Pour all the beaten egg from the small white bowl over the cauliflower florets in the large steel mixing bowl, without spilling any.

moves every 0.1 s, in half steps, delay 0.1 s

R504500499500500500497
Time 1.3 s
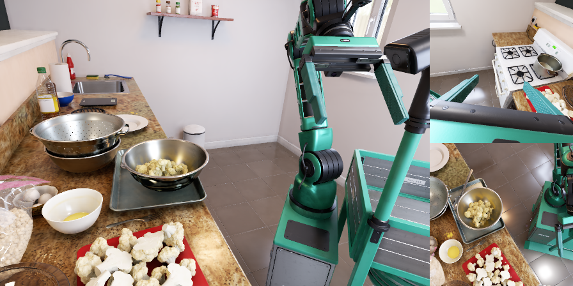C523 R564531354506563423400504495128e586506504

R494502499501498506500
R478504499501496518489
R460510502503494530500
R446514504504492540488
R436518502505488546500
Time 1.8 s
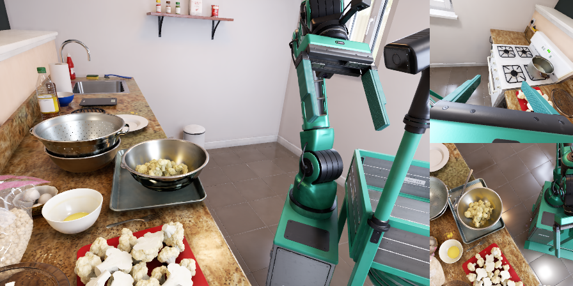C523 R557533354499564424401488492106e590504503

R428520503508486549487
R424522504512486551500
R422524506516486552485
R420524506518484552500e519488465
R418526507520484550486
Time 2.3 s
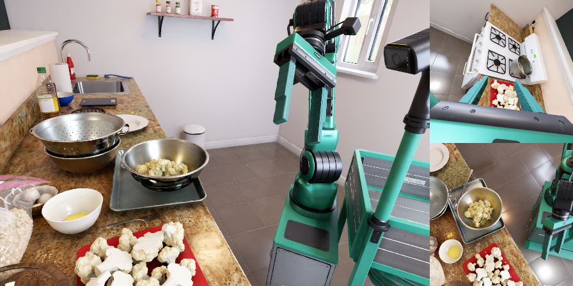C523 R536539356478567429419447475077e601501495

R418526507523484547500
R418528509525482545489
R414530509527482544500
R417532511531482542492
R417534511533480542500
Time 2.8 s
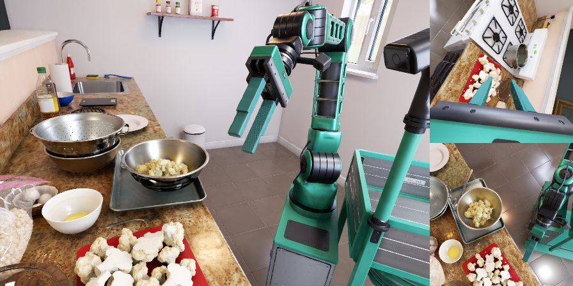C523 R512547358460569439454428449044e605498483

R413536511534480539497
R413536513536480537500
R411540516538478535500
R412540518537478531500
R410546518541478530500
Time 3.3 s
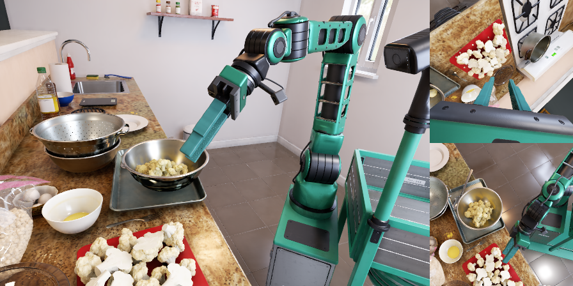C523 R487557362447571453491441420041e604496465

R412546520543478528500
R410548520542476526500e463518390
R413552524542476522500
R417552523543476520500
R415556527543478516500
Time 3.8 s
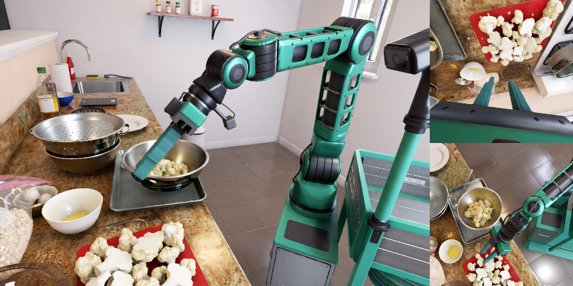C523 R459573369439574471524483405041e595501436

R419560525543476514500
R425564524540476512500
R433564524538478508500
R445560523535480507500
R460548516527482504500e443544446
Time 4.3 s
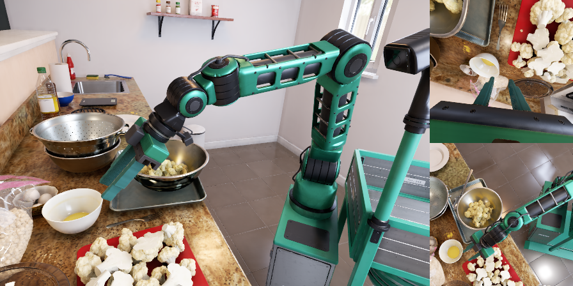C523 R440589375437576484543518412041e584509419

R479530507516490502500
R492510503506496501500
hold
hold
hold
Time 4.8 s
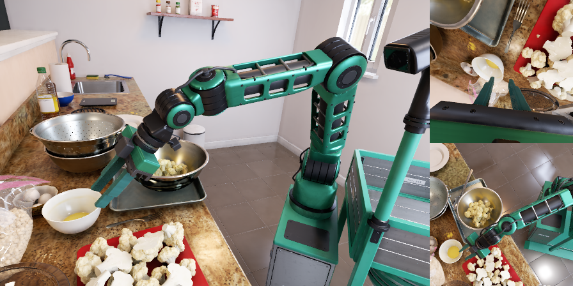C523 R436594377437577488549527417041e579514412

R504498497
hold
R505496495
hold
R506496497
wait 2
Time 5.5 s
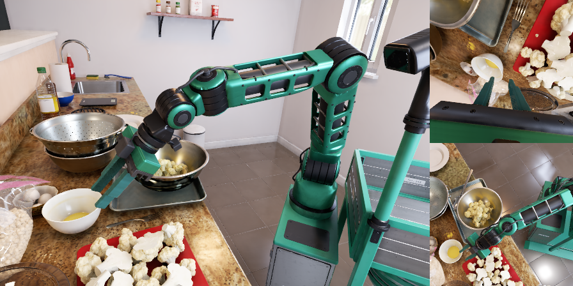C523 R436594377437577488549527417041e579514412

R491510495
R478526491
R468542489
R462550488
R458554490
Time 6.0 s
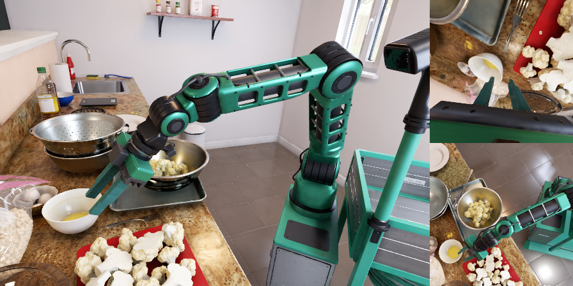C523 R432600375437577488549527417041e574517409

R460554490
R466544491
R477530493
R490512498500500502500
hold
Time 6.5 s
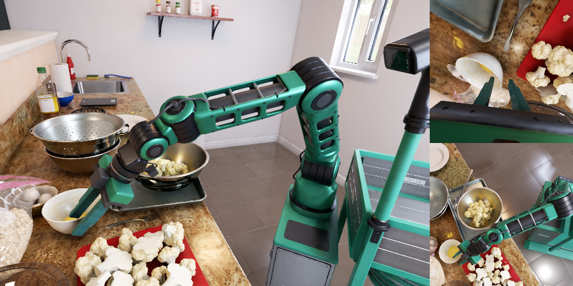C523 R421613373437577488549527417041e563526403

hold
R504496499500500500460
hold
hold
hold
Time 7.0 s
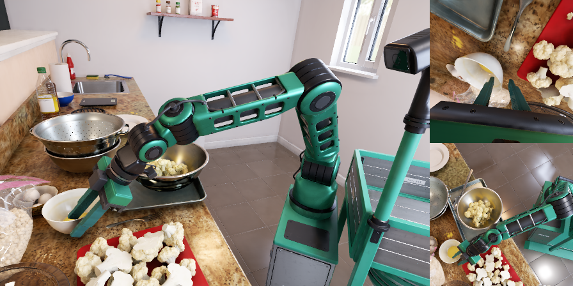C523 R421613373437577488549527417030e563526403

hold
hold
hold
hold
hold
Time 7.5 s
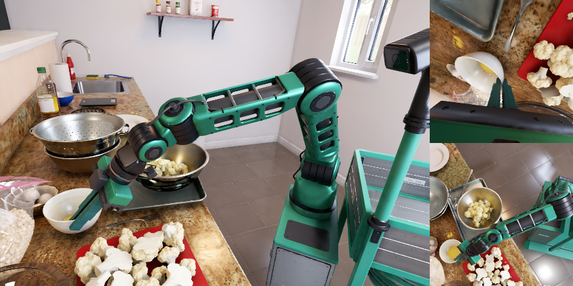C523 R421613373437577488549528417006e563526403

R504478497
R504454497
R507424503
R513408506e497488521
R526398512502504502500
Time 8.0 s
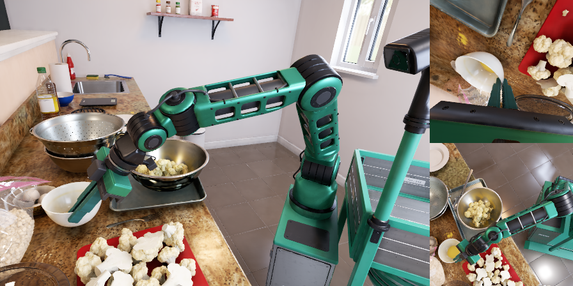C523 R421605373437577488549527417006e564523406

R537402515500508502500
R550410523496516499500
R563422531489524496500
R568440534483526493500
R568454536476524491500
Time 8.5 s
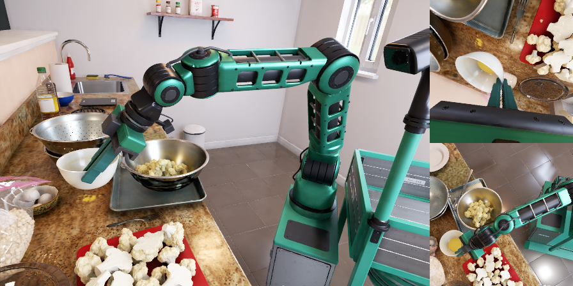C523 R432580379437578492539522411006e577513414

R567466538474520492500
R571470540472518492500
R571476542471518492500
R573478543469514493500
R572482546469510495500
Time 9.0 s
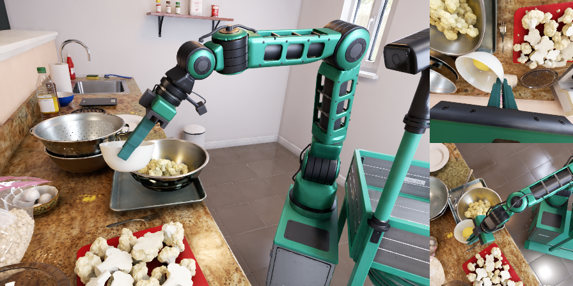C523 R450572390442579483521495402006e590501436

R566484547469508495500
R556486534473504494500
R542490526481502497500
R524494512492500499500
R510496502
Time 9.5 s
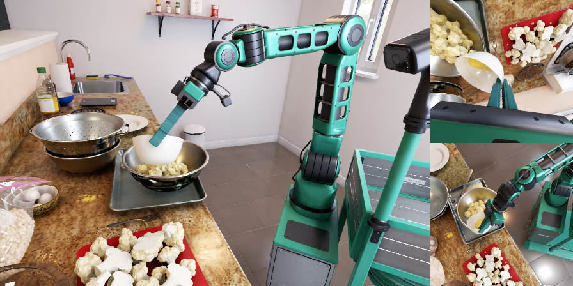C523 R465568401444575466514468406006e601496464

R504498497
R504498499500500500500
hold
hold
R504496497
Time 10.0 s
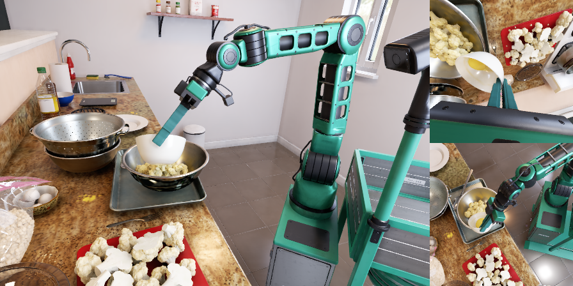C523 R466568402444575465514467407006e602496465

hold
hold
hold
hold
hold
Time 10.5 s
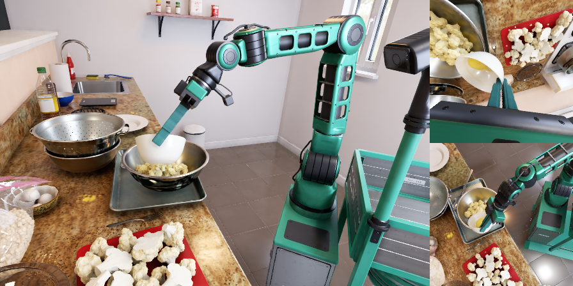C523 R466568401444575465514467407006e602496465

hold
hold
hold
R501494506492504499500
R498490512484508498500
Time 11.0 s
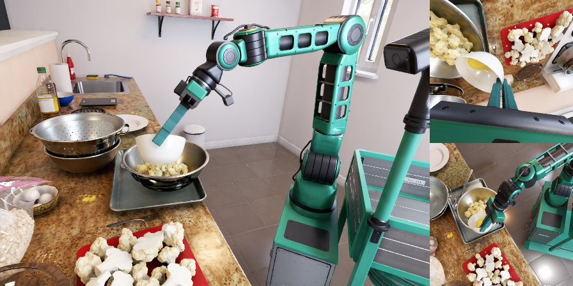C523 R466568401444575465514466407006e602496465

R493486521477510497500
R494484525471510498500
R491482534467512499500
R495482533467514499500
R497484531472512500500
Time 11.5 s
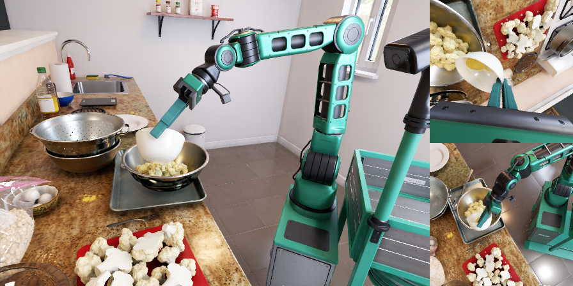C523 R463566408442567454505446416006e603496469

R498486529474510500500
R500486528478508499500
R502486526480506501500
R504486526482504501500
R504488526482504501500
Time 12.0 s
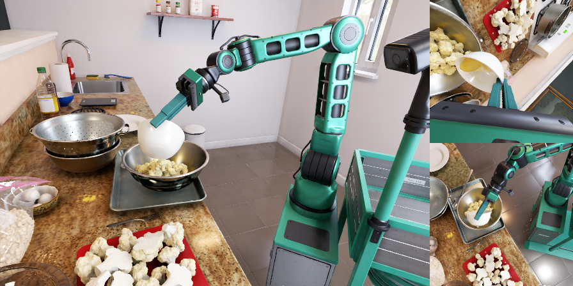C523 R461562417437554443497426433006e605496472

R504486528480504503500
R506486527480504503500
R506486525482504503500
R506486527480504503500
R506488527480504501500
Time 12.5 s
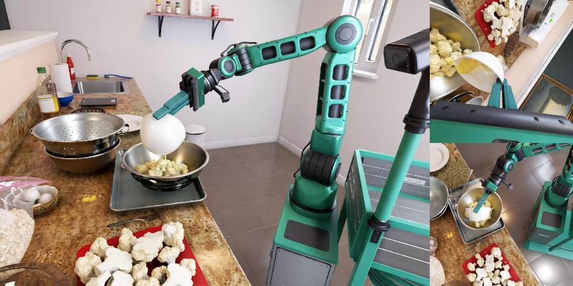C523 R461560425435543438496416446006e604496471

R506486527482502501500
R505486532480504503500e409510421
R503488536476506504500e397514423
R507488531474506504500e393518437
R507490535472506504500e390522456
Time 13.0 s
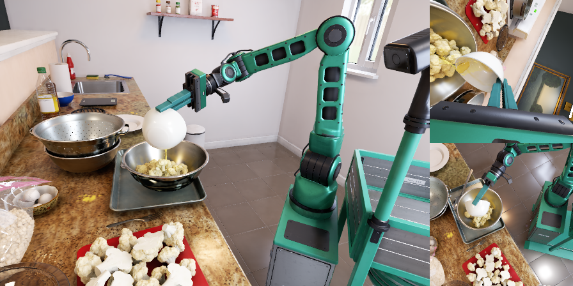C523 R461558434432529433496407464006e596497464

R506490527477504506500e396522471
R505492521481504505500e411520487
R507494517482504503500e429518509
R504494516484502502500e441514527
R504494516486502502500e449514536
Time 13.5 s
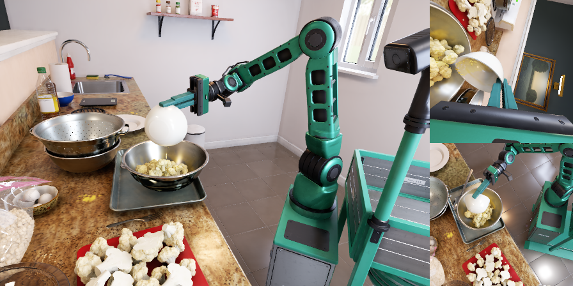C523 R462557443428512432498401485006e584499463

R506496515488502502500e454512529
Re458512515
hold
R502496498
hold
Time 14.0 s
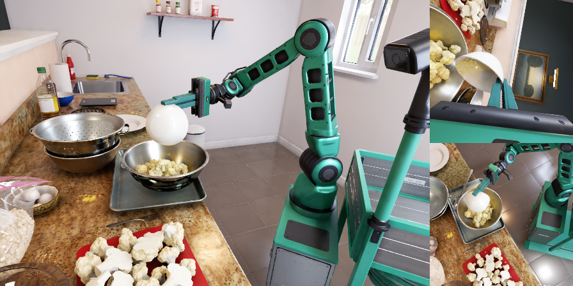C523 R463556445427506432499400493006e583499469

hold
hold
hold
hold
hold
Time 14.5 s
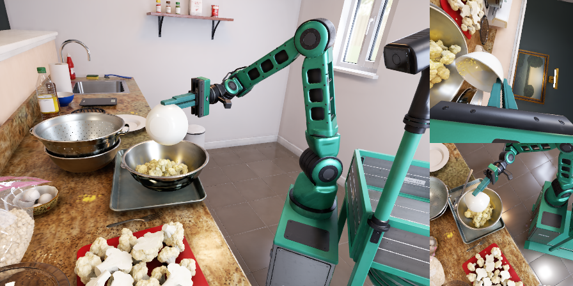C523 R463556445427506432499400493006e583499469

hold
hold
hold
hold
R502496488506500499500
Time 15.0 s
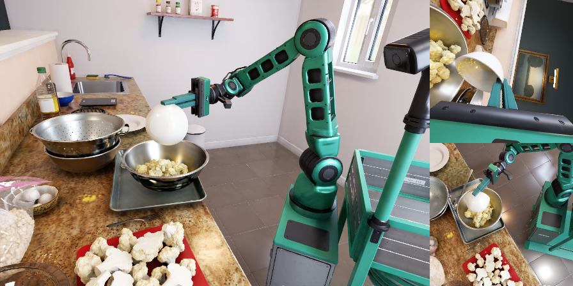C523 R463556445427506432499400493006e583499469

R501496478514498498500
R499496468522496499500e506498499
R498498462528494498500
R500498458532494495500
R499500452536494495500
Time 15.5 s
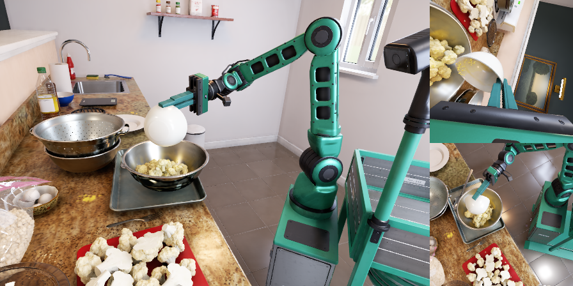C523 R462557439430518431498403477006e592498468

R501500451536494497500
R503502453536494497500
R503504455536494497500
R503502455536494498500
R504504457536494498500
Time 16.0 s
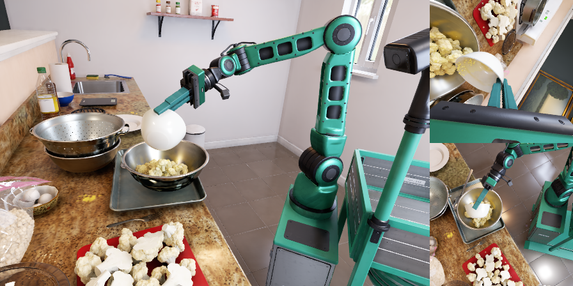C523 R461558426436546438496418443006e604496467

R506504459534494499500
R506506461533490501500
R506504461533486501500
R497502456533484501500
R486502451533482503500
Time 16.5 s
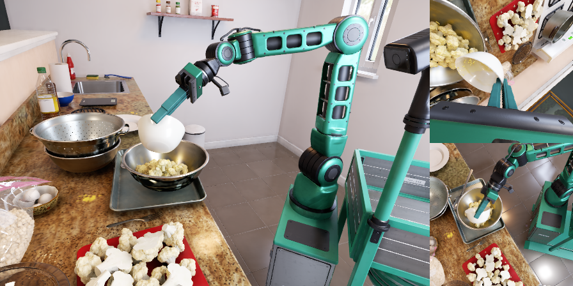C523 R462560417440562449502438422006e605496466

R476504449533484503500
R473504445531484505500
R469506444531482507500
R461510445531482507500
R457516442531482507500
